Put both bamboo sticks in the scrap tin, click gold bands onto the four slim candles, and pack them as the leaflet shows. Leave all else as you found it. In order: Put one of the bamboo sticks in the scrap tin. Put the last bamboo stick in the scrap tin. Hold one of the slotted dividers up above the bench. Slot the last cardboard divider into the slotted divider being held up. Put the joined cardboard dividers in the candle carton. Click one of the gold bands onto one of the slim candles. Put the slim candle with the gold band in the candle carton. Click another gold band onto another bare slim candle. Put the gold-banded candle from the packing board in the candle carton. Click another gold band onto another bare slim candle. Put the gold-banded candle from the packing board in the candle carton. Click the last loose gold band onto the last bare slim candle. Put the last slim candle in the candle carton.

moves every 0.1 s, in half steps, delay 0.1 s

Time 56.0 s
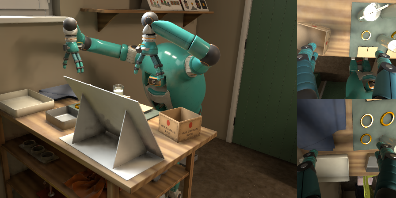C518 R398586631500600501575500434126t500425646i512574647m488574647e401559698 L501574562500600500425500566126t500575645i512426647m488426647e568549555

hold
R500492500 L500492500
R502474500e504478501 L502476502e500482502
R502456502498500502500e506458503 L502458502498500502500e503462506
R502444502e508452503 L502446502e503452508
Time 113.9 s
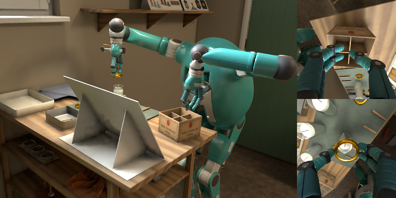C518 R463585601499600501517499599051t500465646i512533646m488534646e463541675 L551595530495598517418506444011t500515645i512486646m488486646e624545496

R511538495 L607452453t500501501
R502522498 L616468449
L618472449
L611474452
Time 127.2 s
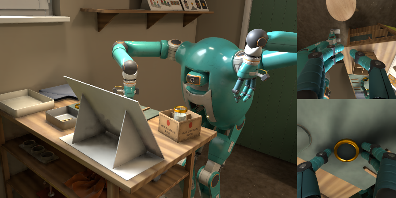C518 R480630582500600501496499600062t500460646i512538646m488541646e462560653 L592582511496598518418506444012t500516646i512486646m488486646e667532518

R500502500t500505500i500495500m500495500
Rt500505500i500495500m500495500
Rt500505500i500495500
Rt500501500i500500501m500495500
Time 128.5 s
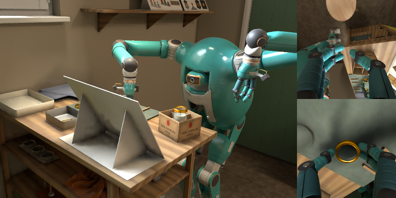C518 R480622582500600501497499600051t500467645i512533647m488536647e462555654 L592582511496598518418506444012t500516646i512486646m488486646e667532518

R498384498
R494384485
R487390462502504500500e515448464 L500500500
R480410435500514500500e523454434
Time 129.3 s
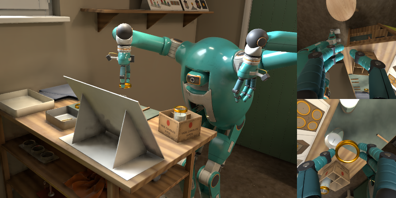C518 R473586562500600501513499599051t500467645i512533646m488536646e470540633 L592582511496598518418506444012t500516646i512486646m488486646e667532518

R491524477
R497526496
hold
hold
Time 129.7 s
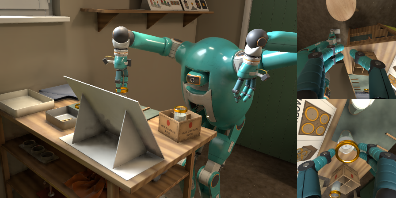C518 R471590557500600501517499599051t500467645i512533646m488536646e471542631 L592582511496598518418506444012t500516646i512486646m488486646e667532518

hold
hold
R496514497
R493526495
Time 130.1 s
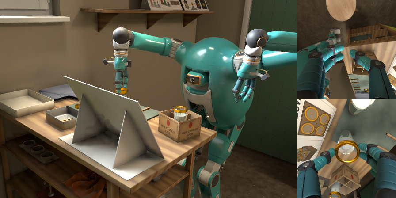C518 R471591557500600501517499599051t500467645i512533646m488536646e471543631 L592582511496598518418506444012t500516646i512486646m488486646e667532518

R495528495
R498522498
R500516500
R500514500
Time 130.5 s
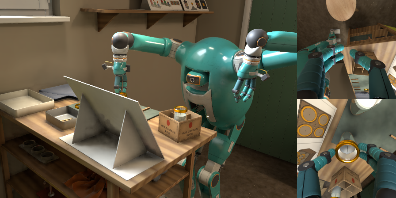C518 R470596556500600501517499599051t500467645i512533646m488536646e470545630 L592582511496598518418506444012t500516646i512486646m488486646e667532518

R500512500
R500512500
R500514500
R500518500
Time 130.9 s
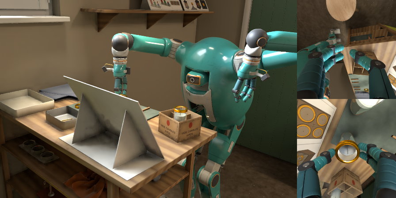C518 R470599556500600501517499599051t500467645i512533646m488536646e470546630 L592582511496598518418506444012t500516646i512486646m488486646e667532518

R500522500
R500520500
R500514500
hold
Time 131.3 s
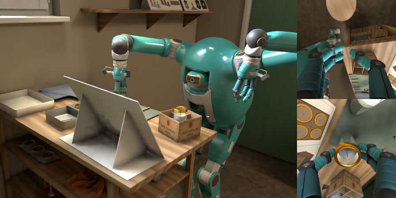C518 R470602556500600501517499599048t500468645i512531646m488535646e470548630 L592582511496598518418506444012t500516646i512486646m488486646e667532518

Rm500495500
hold
Rt500505499i500496500m500494500
Rt500510498i500493499m500491499
Rt500515496i500490498m500488498
Ri500490498m500488498
R500498500t500515497i500489498m500486498
R500492500
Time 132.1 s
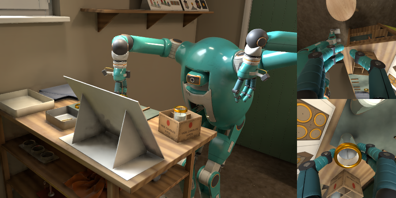C518 R470602556500600501517499599045t500470645i512530646m488534646e470548630 L592582511496598518418506444012t500516646i512486646m488486646e667532518

R500482500
R500466500498500500500t500515496
R504452499
R523436495
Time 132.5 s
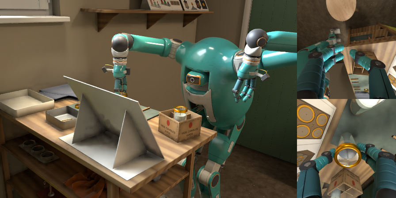C518 R470596556500600500517500599045t500470645i512530646m488534647e470545631 L592582511496598518418506444012t500516646i512486646m488486646e667532518

R548424488
R575422482
R594430478
R602436475
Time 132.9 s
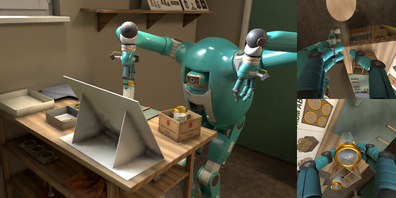C518 R485581553500600500517500599045t500470645i512530646m488534647e475537625 L592582511496598518418506444012t500516646i512486646m488486646e667532518

R602436475
R602436475e550450460
R602436475e559438463 Le498500500
R602436475e565444462
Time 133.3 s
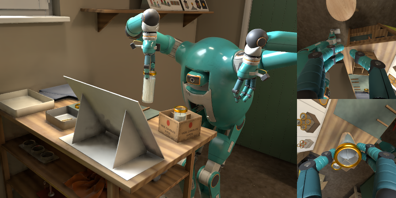C518 R507567547500600500517500599045t500470645i512530646m488534647e486526616 L592582511496598518418506444012t500516646i512486646m488486646e667532518

R602436475e570456461
R602436475e579450466
R602442475e587450467
R606460476e585466467
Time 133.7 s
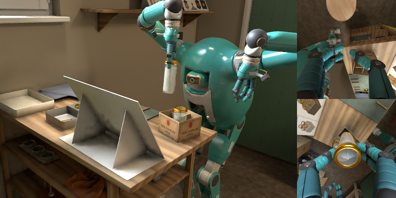C518 R529554541500600501517500599045t500470645i512530646m488534647e503516608 L592582511496598518418506444012t500516646i512486646m488486646e667532518

R604488475
R581536478
R554578485
R527600491
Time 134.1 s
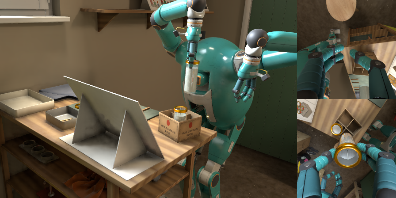C518 R547560537499600501517500599045t500470645i512530646m488534647e514517601 L592582511496598518418506444012t500516646i512486646m488486646e667532518

R510596497498500498500
R502572500
R500544500
R500518500
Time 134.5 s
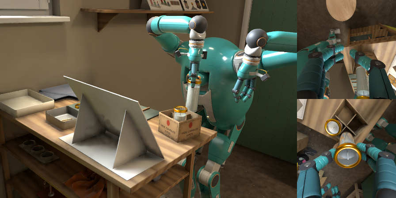C518 R549577536500600500517500598045t500470645i512530646m488534647e509524600 L592582511496598518418506444012t500516646i512486646m488486646e667532518

hold
hold
hold
hold
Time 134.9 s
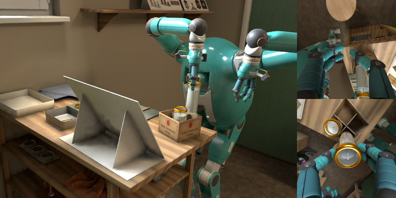C518 R549577536500600500517500599045t500470645i512530646m488534647e509524600 L592582511496598518418506444012t500516646i512486646m488486646e667532518

hold
hold
R496502501501500496500
R494510501503500490500
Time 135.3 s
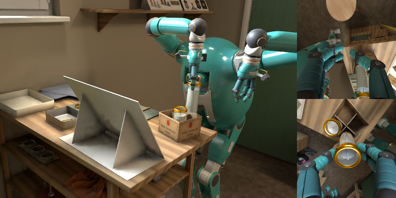C518 R548578537501600500517500599045t500470645i512530646m488534647e508525600 L592582511496598518418506444012t500516646i512486646m488486646e667532518

R494518501
R498522500
R500524500
R500528500
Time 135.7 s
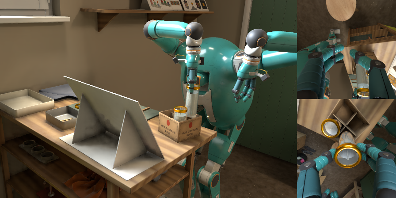C518 R548583537504600501517498598045t500470645i512530646m488534647e506528599 L592582511496598518418506444012t500516646i512486646m488486646e667532518

R500542500
R500556500
R500564500
R500562500
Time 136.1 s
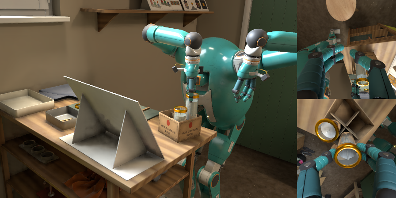C518 R548594537504600501517498598045t500470645i512530646m488534647e504534598 L592582511496598518418506444012t500516646i512486646m488486646e667532518

R500548500
R500530500
R500516500
R502512500
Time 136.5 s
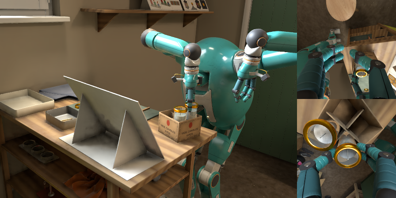C518 R548602537504600501517498598045t500470645i512530646m488534647e503538597 L592582511496598518418506444012t500516646i512486646m488486646e667532518

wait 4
R500502500
R500504500
R500498500
hold
R500498500t500514497m500485497
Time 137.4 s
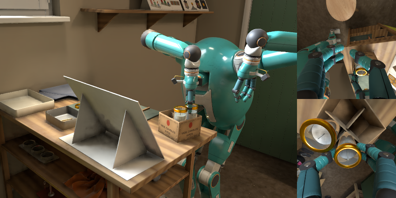C518 R548603537504600502517498598045t500470645i512529646m488534647e503538597 L592582511496598518418506444012t500516646i512486646m488486646e667532518

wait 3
R500500500t500512497i500492498m500488497
Rt500505499i500497499m500495499
Rt500499500i500501500m500501500
Rt500498500i500502500m500502500
Rt500497500i500503500m500503500
Rt500496500i500504500m500504500
Rt500490500i500509500m500508500
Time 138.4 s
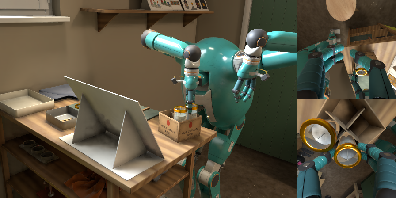C518 R548603537504600501517498599052t500466646i512533646m488537647e503538597 L592582511496598518418506444012t500516646i512486646m488486646e667532518

Rt500492500m500504500
Rm500501500
hold
hold
hold
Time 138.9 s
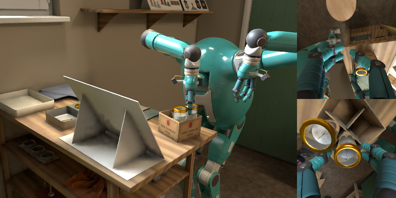C518 R548603537504600501517498598065t500458646i512540646m488541647e503538597 L592582511496598518418506444012t500516646i512486646m488486646e667532518

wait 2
R500484502t500499500i500502500m500501500
R498464502
R491436507t500499500
R480418516t500499500m500501500
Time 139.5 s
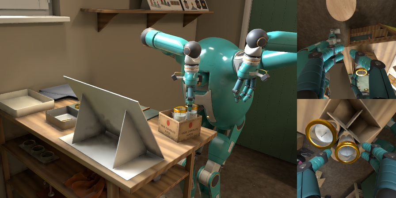C518 R547596537504600501517498598066t500458646i512542646m488541647e503534599 L592582511496598518418506444012t500516646i512486646m488486646e667532518

R451432536
R424460557500502502500
R406488568
R402506572
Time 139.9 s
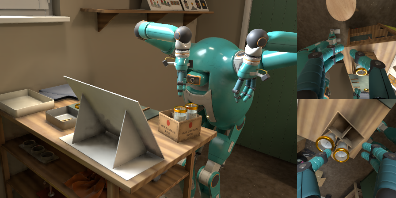C518 R532586548504600500518499598067t500457646i512542646m488542647e490529611 L592582511495598518418506444012t500516646i512486646m488486646e667532518

R400518572
R402518572
R402518574502502502500
R402518574e449504594
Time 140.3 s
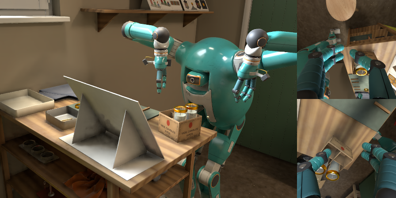C518 R511589564503600500519499598067t500457646i512542646m488542647e474532630 L592582511495598518418506444012t500516646i512486646m488486646e667532518

R400518572
R400516572
R402516572
R402518574500500502500
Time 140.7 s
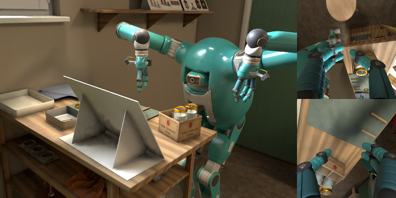C518 R489593580503600501519499598067t500457646i512542646m488542647e466535651 L592582511495598518418506444012t500516646i512486646m488486646e667532518

R402518572
R402516572502502502500
R400518572e500506577
R400518572
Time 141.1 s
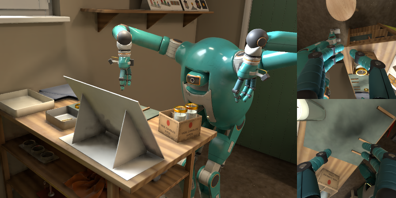C518 R468597596502600501520499598067t500457646i512542646m488542647e464538670 L592582511495598518418506444012t500516646i512486646m488486646e667532518

R402516572500500502500
R402518574
R400518574500502502500
R402520572
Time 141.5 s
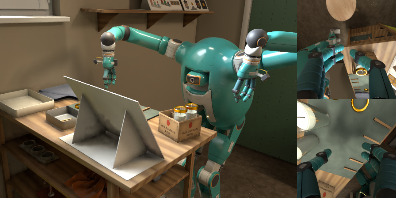C518 R446601612502600500520499598067t500457646i512542646m488542647e465541684 L592582511496598518418506444012t500516646i512486646m488486646e667532518

R406534568
R416554560502500502500e503516521
R437576546501502504500e499518510
R462584527
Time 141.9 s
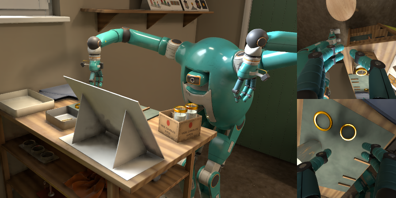C518 R428612625501600501521499598067t500457646i512542646m488542647e466544689 L592582511496598518418506444012t500516646i512486646m488486646e667532518

R482570514
R494546503
R498522500
hold
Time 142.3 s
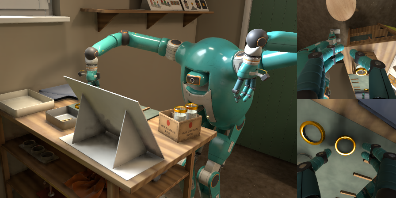C518 R426623627500600501521499598067t500457646i512542646m488542647e465548688 L592582511496598518418506444012t500516646i512486646m488486646e667532518

hold
hold
R500510498
R499520496
R499526496
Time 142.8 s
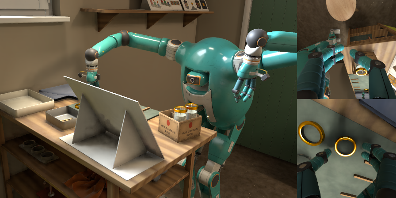C518 R426626627500600501521499598067t500457646i512542646m488542647e464549688 L592582511496598518418506444012t500516646i512486646m488486646e667532518

R500524498
R500520500
R500512500
hold
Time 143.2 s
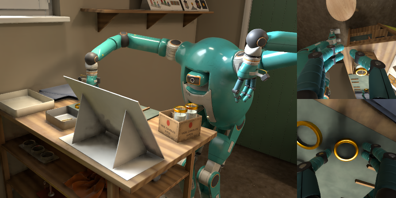C518 R426630626500600501521499598067t500457646i512542646m488542647e464551687 L592582511496598518418506444012t500516646i512486646m488486646e667532518

hold
Rt500505500i500495500m500495500
hold
Rt500505500i500495500m500495500
Rt500505500i500495500m500495500
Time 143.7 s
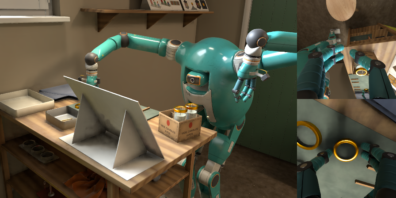C518 R426630626500600501521499598060t500461646i512538646m488539647e464551687 L592582511496598518418506444012t500516646i512486646m488486646e667532518

Rt500505500i500495500m500495500
Rt500505500i500495500m500495500
Rt500501500i500500501m500495500
Ri500501500m500495500
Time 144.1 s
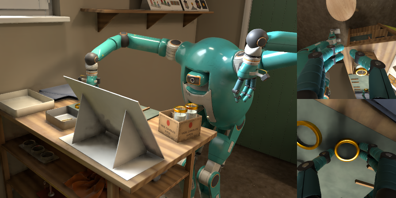C518 R426630626500600501521499598054t500464646i512535647m488535647e464551687 L592582511496598518418506444012t500516646i512486646m488486646e667532518

Rt500499500m500495500
Rt500503500i500498500m500499500
Rt500506499i500496500m500498500
hold
Rt500506499m500497500
R500494500i500496499
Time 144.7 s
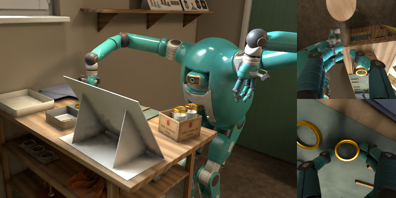C518 R426630626500600501521499598052t500465646i512535647m488535647e464551687 L592582511496598518418506444012t500516646i512486646m488486646e667532518

R500478500
R500446500
R500414500
R503392494500498500500
